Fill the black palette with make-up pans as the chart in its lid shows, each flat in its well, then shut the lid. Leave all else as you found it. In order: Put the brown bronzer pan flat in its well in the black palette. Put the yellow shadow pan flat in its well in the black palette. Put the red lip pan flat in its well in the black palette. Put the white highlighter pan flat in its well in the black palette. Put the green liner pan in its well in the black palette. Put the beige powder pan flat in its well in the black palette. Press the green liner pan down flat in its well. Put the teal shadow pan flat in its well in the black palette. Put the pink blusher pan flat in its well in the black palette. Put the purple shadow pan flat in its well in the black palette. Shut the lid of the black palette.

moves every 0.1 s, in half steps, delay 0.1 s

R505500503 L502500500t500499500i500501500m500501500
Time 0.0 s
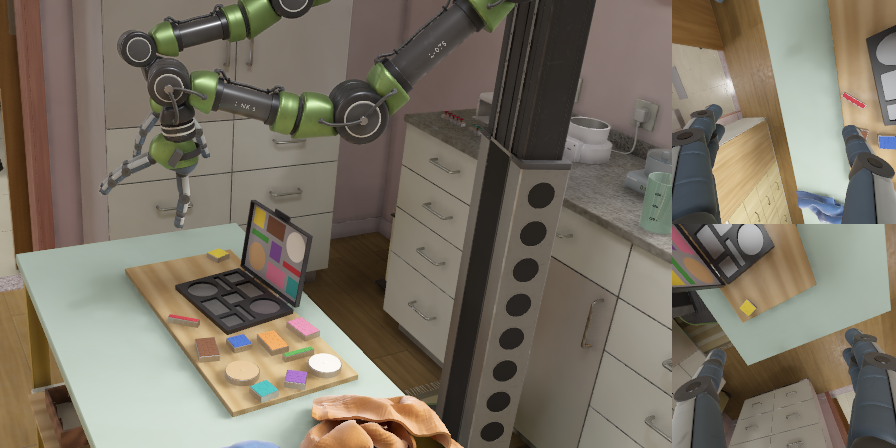C524 R416648662500600500402500481126t500425646i512574647m488574647e474562691 L419647586453588491586548517126t500575645i512426647m488426647e515601605

R494502499497500505500e500496500 L504502493502494502500t500491500i500509500m500509500
R477508491494502517500 L504506480502482509500t500488500i500512500m500512500
R453510488490504527500e503514507 L512514462503466513500t500489500i500511500m500511500
R437508491487506534500e515544517 L523520441507448516500t500489500i500511500m500511500
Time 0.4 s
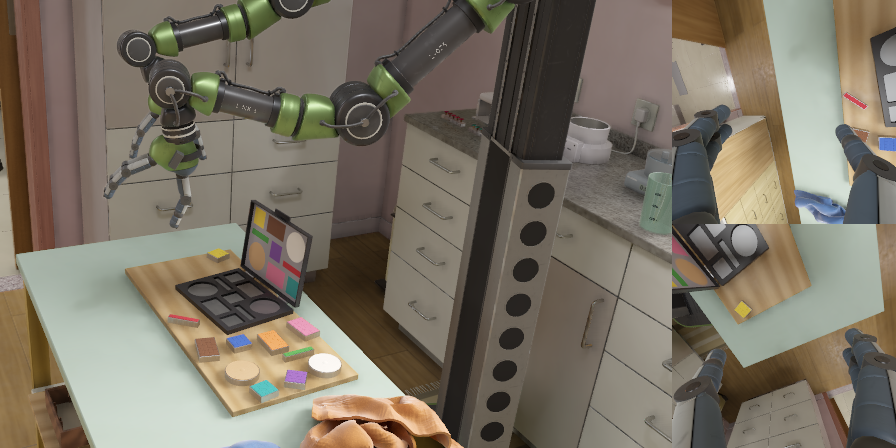C524 R412649661493600498402493482126t500425646i512574647m488574647e474562691 L419647583451586488583550524109t500564646i512438647m488438647e516602604

R421498508483508541500 L540528429511436515500t500489500i500511500m500511500
R410488528482512547500 L553530423516426513500t500489500i500511500m500511500
R412472551481514553500 L568534428519424508500t500497500i500502500m500502500
R420456569481516553500 L578534439520424502500t500486500i500510500m500510500
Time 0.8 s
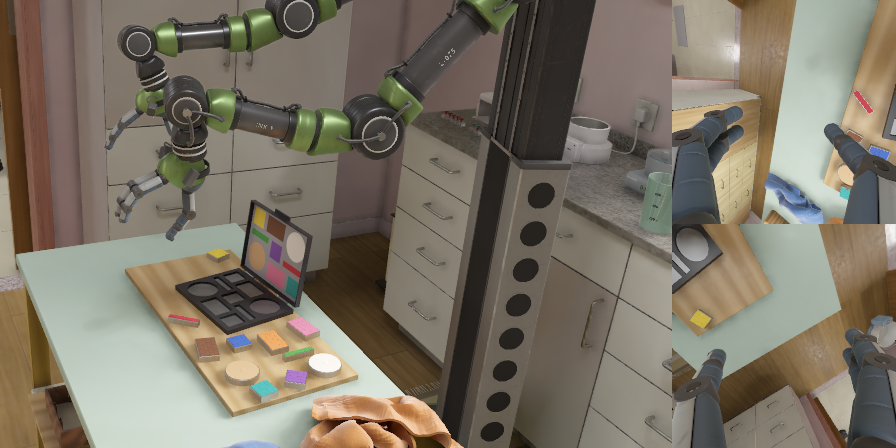C524 R397647663469595490406468489126t500425646i512574647m488574647e479578697 L426652571452584475563553557087t500553646i512449647m488449647e524608601

R440440583480516555500 L587534447523426499500t500498500i500502500m500502500
R460424594482518556500 L594534452523426497500t500487499i500511500m500511500
R482418596485516554500 L599534457526426495500t500503500i500499500m500499500
R501414592488516549500 L602534464528424494500t500504500
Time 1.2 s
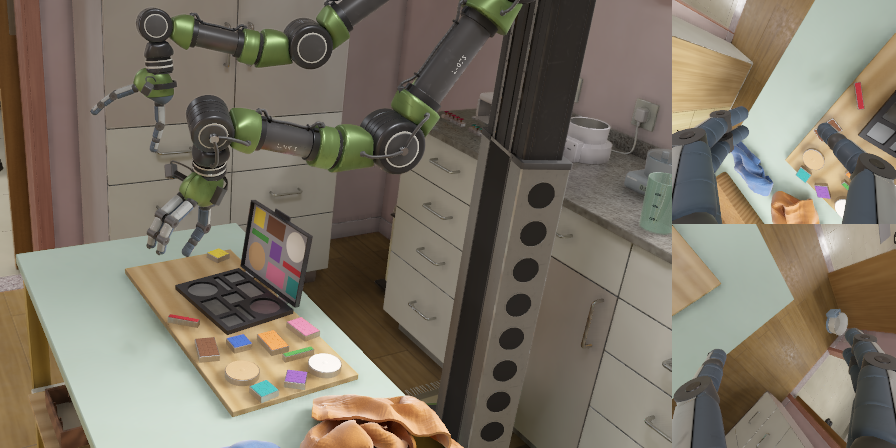C524 R388636677441579485419441502126t500425646i512574647m488574647e490596708 L441658562465588469533543584071t500544646i512455647m488455647e534613599

R514422581491512541500 L602532472530424494500
R519434563493510531500 L600530480530424494500
R517454544495506522500 L597526488530426492500
R511474525498504512500 L593522497530428492500
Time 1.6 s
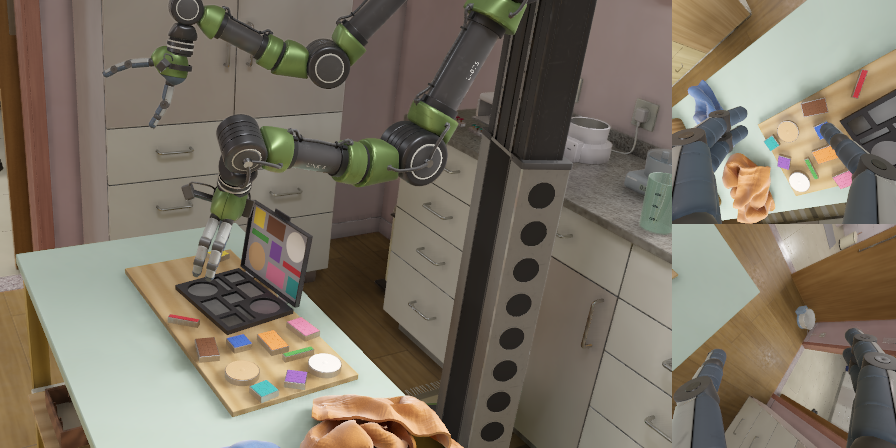C524 R390624689426565485433426510126t500425646i512574647m488574647e500606715 L458663558481594473495527596081t500550646i512452647m488452647e544618599

R506492509499502506500 L583518503530436492500
L568514506526448495500
L548510506519464496500
R502500500 L527506506511480498500
